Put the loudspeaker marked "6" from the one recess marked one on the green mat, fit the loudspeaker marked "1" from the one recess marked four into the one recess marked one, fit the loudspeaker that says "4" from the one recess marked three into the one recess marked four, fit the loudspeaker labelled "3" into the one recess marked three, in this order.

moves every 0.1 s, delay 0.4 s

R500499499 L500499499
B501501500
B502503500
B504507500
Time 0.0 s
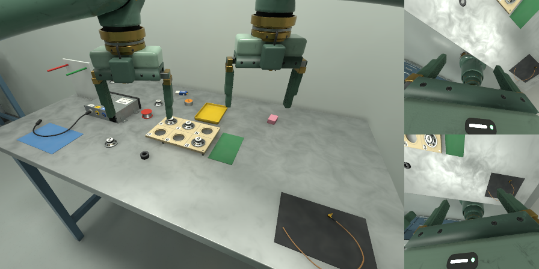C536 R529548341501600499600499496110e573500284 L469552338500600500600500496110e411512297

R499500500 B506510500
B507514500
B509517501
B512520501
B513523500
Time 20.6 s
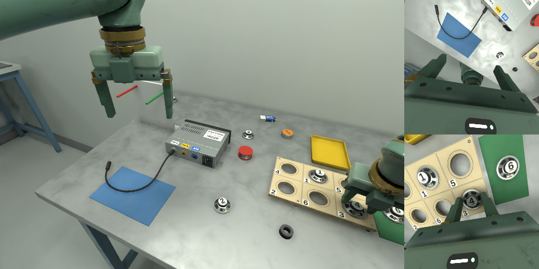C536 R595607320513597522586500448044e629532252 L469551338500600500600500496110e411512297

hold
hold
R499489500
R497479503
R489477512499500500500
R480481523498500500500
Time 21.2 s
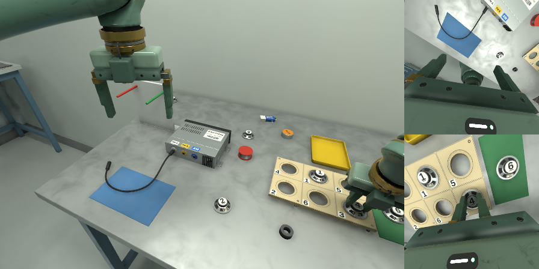C536 R595606320513597522586500448024e629532252 L469552338500600500600500496110e411512297

R473489533498500501500
R470496537498500502500
R469499538497500502500
R469499538497500502500
R469499536498500502500
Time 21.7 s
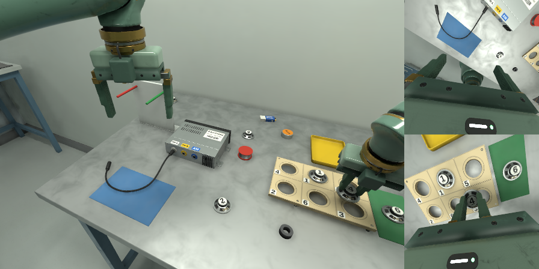C536 R589598327513597520586500448024e626528258 L469551338500600500600500496110e411512297

R472501533498500502500
R478506527
R484510520500500501500
R492514512
R497514505
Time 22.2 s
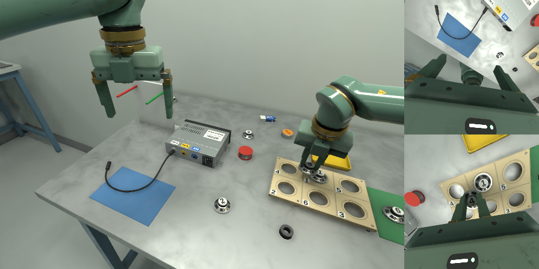C536 R572597348509599514585499448024e608527278 L469552338500600500600500496110e411512297

R500509501
hold
hold
hold
R500503499
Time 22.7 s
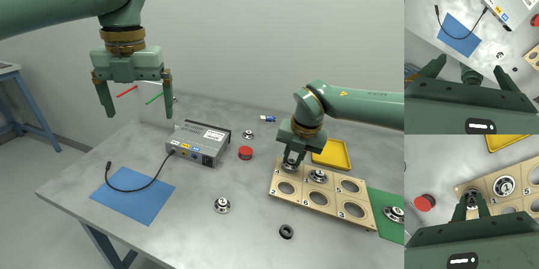C536 R566603355508599513585500448024e597532286 L469552338500600500600500496110e411512297

R501506499
R501505500
R500503500
R500501500
R501500501
R501500502501500500500
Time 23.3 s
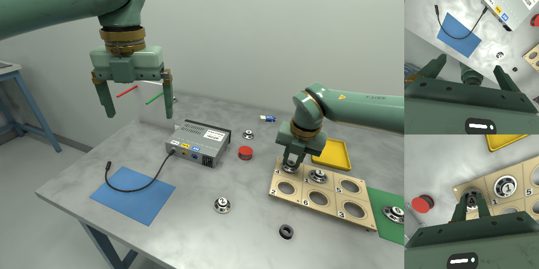C536 R567605355508599513585500448024e597533286 L469552338500600500600500496110e411512297

R501501501502500499500
R501501501503500498500
R501501500504500497500
R501502500505500497500
R500502500505500497500
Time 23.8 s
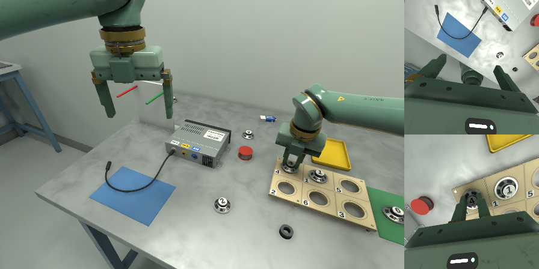C536 R567606356508599514585500448024e597534287 L469552338500600500600500496110e411512297

hold
R500501500501500500500
hold
hold
R501501500501500500520
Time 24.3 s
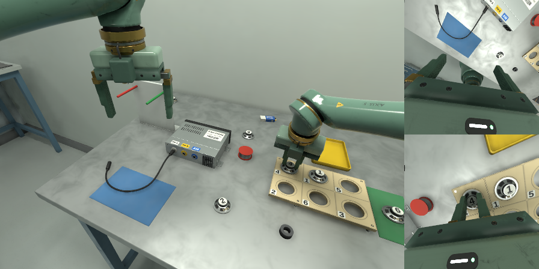C536 R567607356513597521585500448024e599533286 L469551338500600500600500496110e411512297

hold
hold
hold
hold
hold
hold
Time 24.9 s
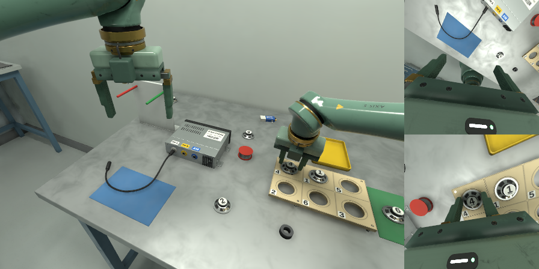C536 R567607356514597522585500448044e599533286 L469552338500600500600500496110e411512297

R500490499
R499480498
R499470494
R498464489
R498462481
R498465475
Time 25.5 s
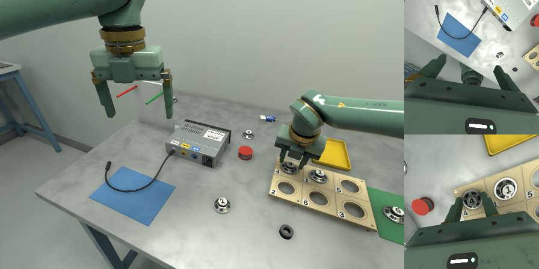C537 R567604356514596523585500448044e599533285 L469552338500600500600500496110e411512297

R498468473
R498473475
R498477478
R498482482
R499489489
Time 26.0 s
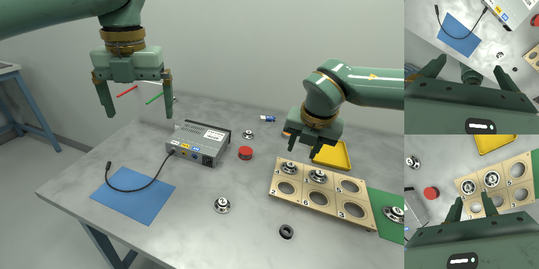C536 R566586347514596523585500448044e604522280 L469552338500600500600500496110e411512297

hold
hold
hold
hold
B500502499
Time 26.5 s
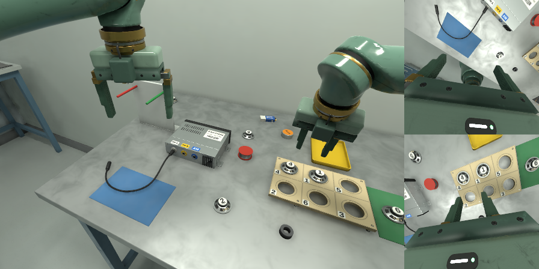C536 R565577338514596523585500448044e608515274 L469551338500600500600500496110e411512297

B499504497
B498507494
B498510491
B498514489
B497517487
B496519484
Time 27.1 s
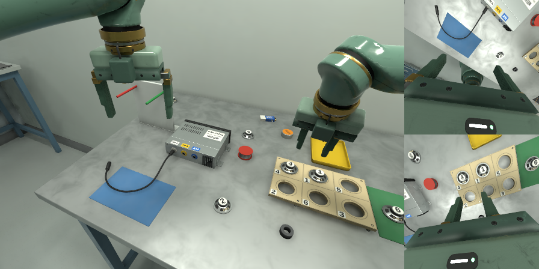C537 R565577338514597522585500448044e608515274 L469552338500600500600500496110e411512297

B496522481
B495525479
B494528477
B494531475
B494533473
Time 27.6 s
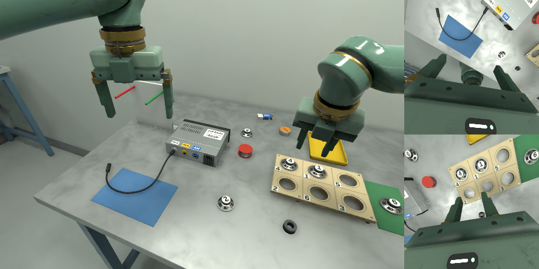C537 R565577338514597522585500448044e608515274 L469552338500600500600500496110e411512297

B494536471
B493538469
B493541466
B492544464
B492545463
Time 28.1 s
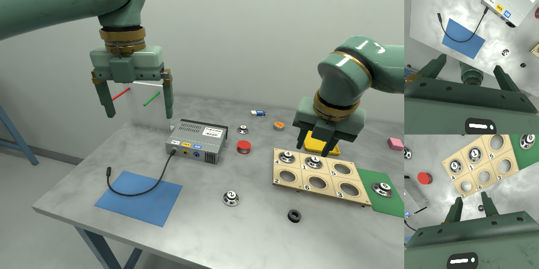C536 R565577338514596522585500448044e608515274 L469551338500600500600500496110e411512297

B492547461
B491550459
B491551458
B491553457
B491555455
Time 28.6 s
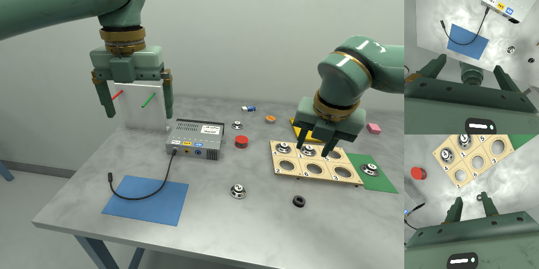C536 R565577338514596522585500448044e608515274 L469551338500600500600500496110e411512297

B491557454
B490558453
B490559452
B490559451
B490561449
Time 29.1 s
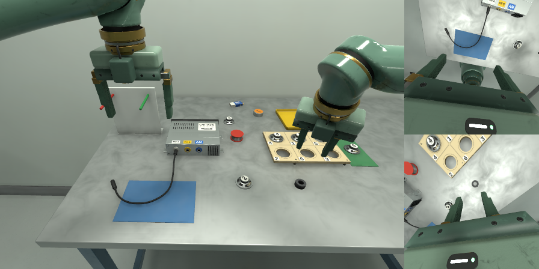C536 R565577338514597522585500448044e608515274 L469551338500600500600500496110e411512297

B490562450
B490564449
B490564448
B490563448
B489563448
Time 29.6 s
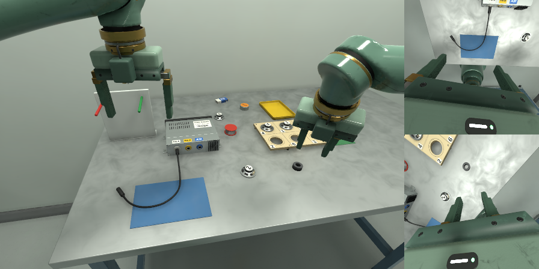C536 R565577338514596522585500448044e608515274 L469551338500600500600500496110e411512297

B489565447
B490564448
B490563448
B490563448
B490563448
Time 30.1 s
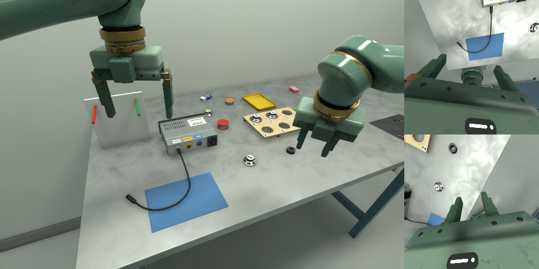C536 R565577338514597522585500448044e608515274 L469551338500600500600500496110e410512297

B490562450
B489563449
B490561450
B490560451
B490558453
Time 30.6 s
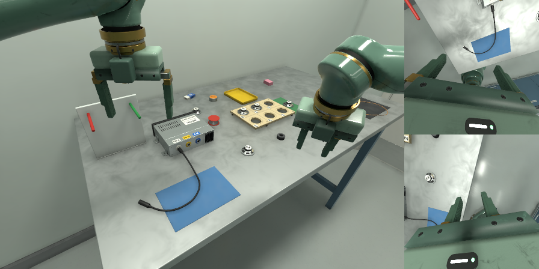C536 R565577338514596522585500448044e608515274 L469551338500600500600500496110e411512297

B491557454
B491555455
B491553456
B491551458
B491550459
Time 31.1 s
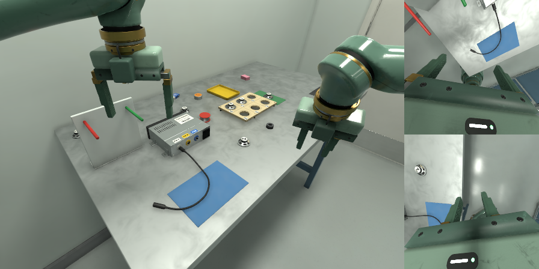C536 R565577338514596522585500448044e608515274 L469552338500600500600500496110e411512297

B492548461
B492547462
B492544464
B493541466
B493539468
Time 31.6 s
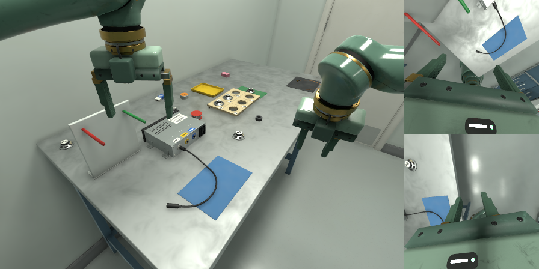C536 R565577338514596522585500448044e608515274 L469551338500600500600500496110e411512297

B493536470
B494534472
B494531475
B494529476
B495526478
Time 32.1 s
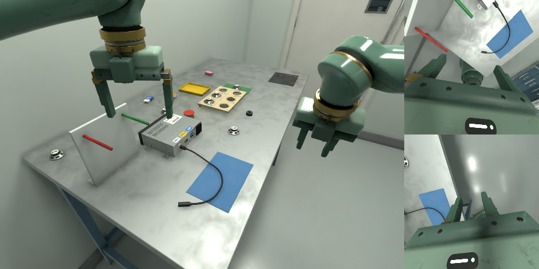C536 R565577338514596522585500448044e608515274 L469551338500600500600500496110e411512297

B496523481
B496520484
B497517486
B497514489
B498511491
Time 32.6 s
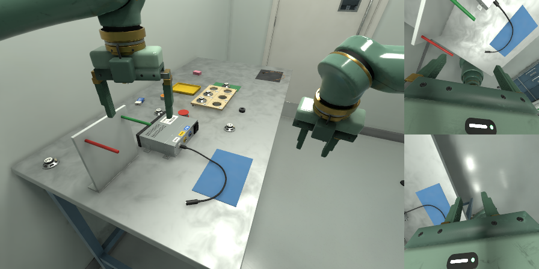C536 R565577338514596522585500448044e608515274 L469551338500600500600500496110e411512297

B498508493
B499505496
hold
hold
hold
